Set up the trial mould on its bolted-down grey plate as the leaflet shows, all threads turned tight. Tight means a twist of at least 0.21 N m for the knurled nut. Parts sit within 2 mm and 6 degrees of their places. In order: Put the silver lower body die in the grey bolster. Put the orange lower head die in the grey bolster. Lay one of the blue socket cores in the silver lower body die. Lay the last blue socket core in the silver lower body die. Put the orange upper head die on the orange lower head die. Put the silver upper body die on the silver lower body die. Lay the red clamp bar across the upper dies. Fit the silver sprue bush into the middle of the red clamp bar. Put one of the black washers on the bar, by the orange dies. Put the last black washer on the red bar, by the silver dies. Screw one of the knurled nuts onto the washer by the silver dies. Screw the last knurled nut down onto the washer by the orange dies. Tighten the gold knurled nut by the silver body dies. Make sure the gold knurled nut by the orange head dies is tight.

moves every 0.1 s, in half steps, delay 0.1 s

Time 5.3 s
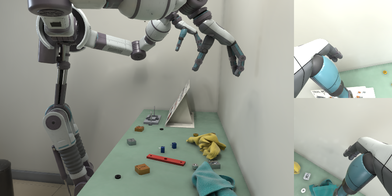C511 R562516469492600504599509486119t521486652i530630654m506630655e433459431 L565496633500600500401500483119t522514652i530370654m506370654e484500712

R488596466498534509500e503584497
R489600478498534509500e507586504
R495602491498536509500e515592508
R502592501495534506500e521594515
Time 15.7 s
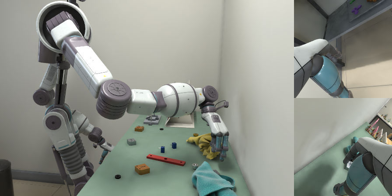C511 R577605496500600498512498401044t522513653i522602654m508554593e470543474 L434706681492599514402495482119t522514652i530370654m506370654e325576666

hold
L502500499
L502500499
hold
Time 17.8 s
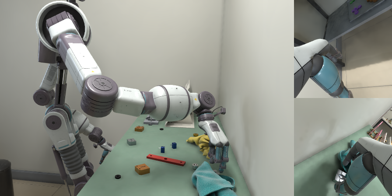C511 R571610477500600498520498402032t522522653i522594655m508554593e459538462 L434706681492599514402494482119t522514652i530370654m506370654e325576666

R500518500t500509500i501490500
Rt500508500i500499500
Rt501506498i501493498m500500498
Rt501515495i502483495m500499496
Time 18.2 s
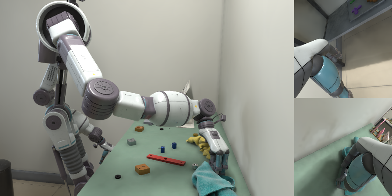C511 R571616477500600498520498402019t521531654i523585655m508554593e459541464 L434706681492599514402495482119t522514652i530370654m506370654e325576666

Rt502521493i504474492
R502498499t502522494i504476493m500500496
R506498505t502524494i504476493m500500496
R512498513m500500496
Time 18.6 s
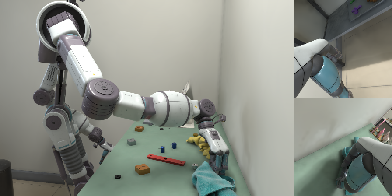C511 R571616477500600498520498402017t522531653i523583654m509553589e459541464 L434706681492599514402495482119t522514652i530370654m506370654e325576666

R518498520m500500496
R523500522m500500496
R521500521
R517498516m500500497
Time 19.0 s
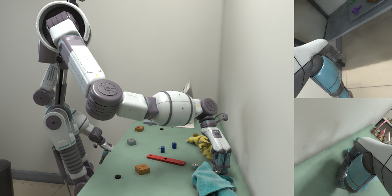C511 R575616480500600498520498402017t521532653i523584654m509554583e463542468 L434706681492599514402495482119t522514652i530370654m506370654e325576666

R509500508
Rt503524493m500501498
hold
Rm500502498
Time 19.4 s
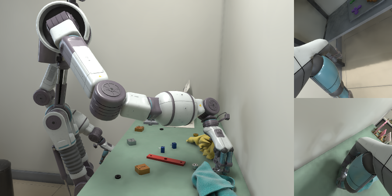C511 R577616482500600498520498402017t521532653i523584654m509555580e465543470 L434706681492599514402495482119t522514652i530370654m506370654e325576666

Rt503518495i503482495m500501499
Rt501506499i501494499m500499500
Rt499500500i499500500m500499501
Rt499500500i499501500
Rt499500500
Rt500499500i500501500
Rt500497500i500502500
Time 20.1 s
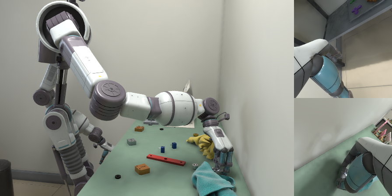C511 R577616482500600498520498402021t521529653i523586655m509555580e465543470 L434706681492599514402495482119t522514652i530370654m506370654e325576666

Rt500494500i499506500m500499504
Rm500500507
Rt501497500m500500508
Rm500500508
Rm500500506
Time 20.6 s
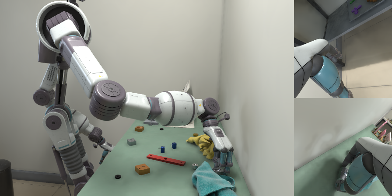C511 R577616482500600498520498402029t521524653i522592655m509554586e465543470 L434706681492599514402495482119t522514652i530370654m506370654e325576666

Rm500500503
Rm500501502
R499500498
R486500496502496499500m500500501
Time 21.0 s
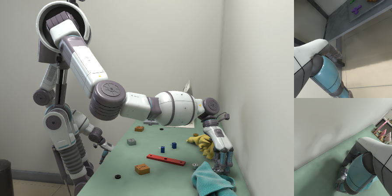C511 R577616482500600498520498402029t521524653i522592655m509554592e465543470 L434706681492599514402495482119t522514652i530370654m506370654e325576666

R475500495502492499500e476488468
R480500498e482488476
R493498498500498500500
hold
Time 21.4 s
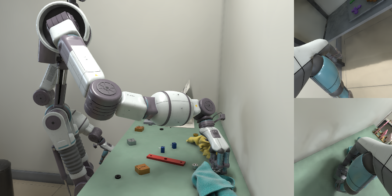C511 R573616482501600498523498403029t521524653i522592655m509554593e461542466 L434706681492599514402495482119t522514652i530370654m506370654e325576666

hold
hold
R500500500
Rt500503500i500497500
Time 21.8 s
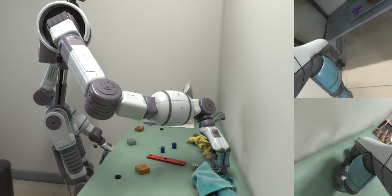C511 R574616482500600498524498403029t521524653i522592655m509554593e461541466 L434706681492599514402495482119t522514652i530370654m506370654e325576666

Rt500507500i501493500
Rt500510500i501490500
Rt499500500i500499500
Rt500506499i501493499m500500499
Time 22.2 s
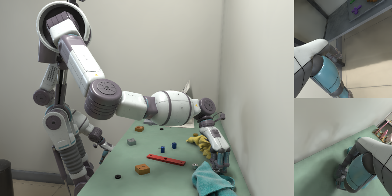C511 R574616482500600498523498403019t521530653i522586655m509554593e461541466 L434706681492599514402495482119t522514652i530370654m506370654e325576666

Rt501516496i502484496m500500496
Rt503525493i504475493
Rm500500496
R500490500t502525493i504475492m500500496
R500474500500498500500m500500496
